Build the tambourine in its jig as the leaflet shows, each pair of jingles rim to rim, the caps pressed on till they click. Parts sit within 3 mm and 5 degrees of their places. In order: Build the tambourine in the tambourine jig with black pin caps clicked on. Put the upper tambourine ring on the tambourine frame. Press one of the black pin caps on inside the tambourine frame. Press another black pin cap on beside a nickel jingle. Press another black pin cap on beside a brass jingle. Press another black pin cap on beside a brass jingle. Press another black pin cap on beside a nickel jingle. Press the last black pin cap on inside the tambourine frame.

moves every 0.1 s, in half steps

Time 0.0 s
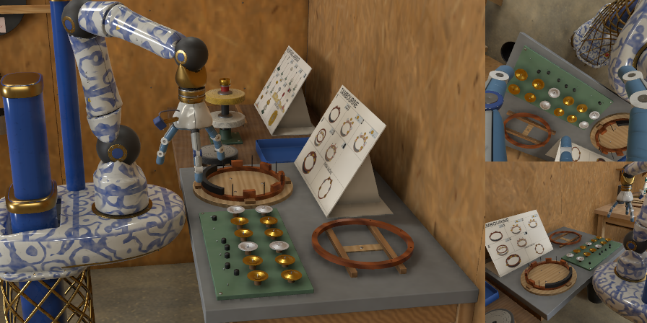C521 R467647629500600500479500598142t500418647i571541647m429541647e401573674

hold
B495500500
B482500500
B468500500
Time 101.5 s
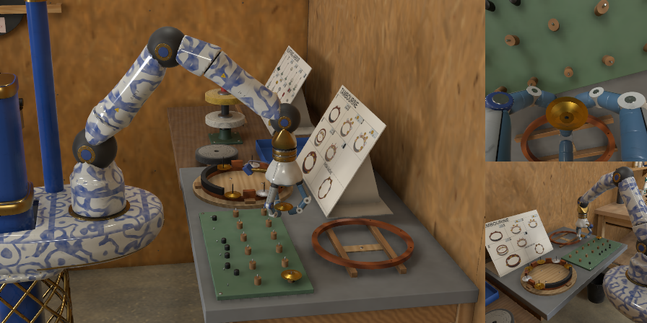C521 R521692662500600499563501578025t500478632i517510632m483510632e451588668

R501492613502510499500
R500492611502510499500t500499500
R501494613501510502500
R501494613501510502500i501501500m499501500
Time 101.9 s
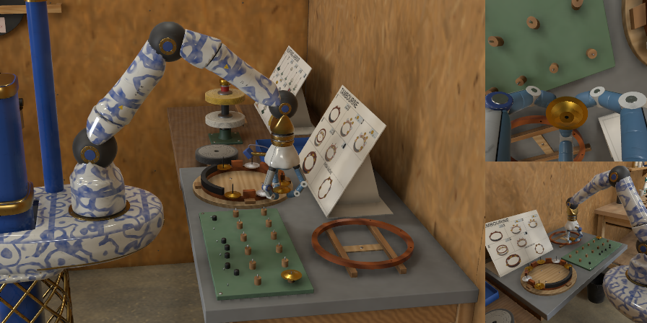C521 R521691686500600499569501573027t500478632i518511632m481510632e451587677

R501494613502510499500
R501494613502512499500
R501496613500512500500
R501498613500510500500
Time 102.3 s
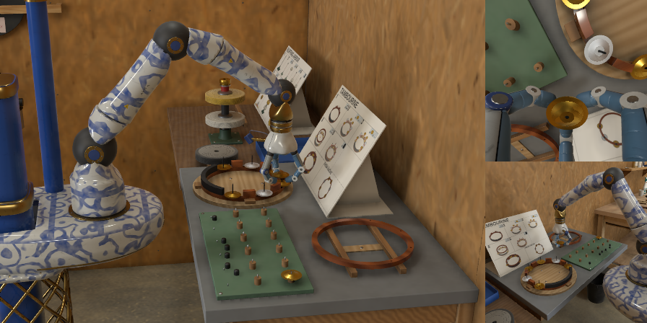C521 R521690710500600499575501567029t500477632i519511632m481511632e452589687

R500500611502510499500
R501498613502510499500
R501500613502510499500
R501502613502510499500
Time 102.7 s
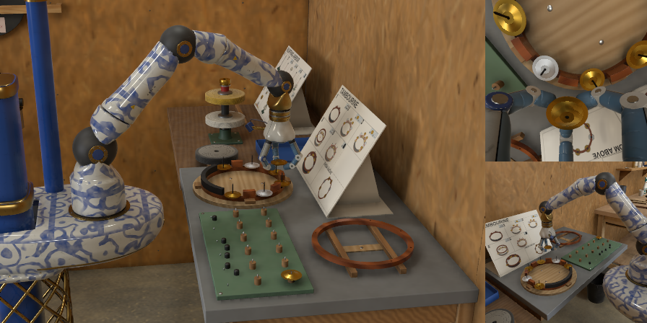C521 R521690733500600500579500561029t500477632i519511632m481511632e455593698

R500504611502510499500
R500504611500510500500
R500504609500510500500
R501504600501510498500
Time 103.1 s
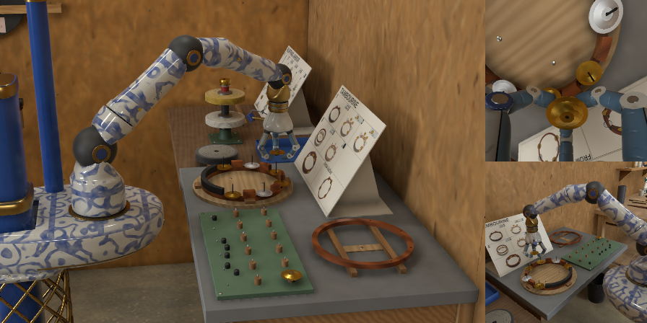C521 R521691756499600499584501555029t500477632i519511632m481511632e458602711

R502502575501508498500
R501500550502506499500
R499500523502502499500
R500500506
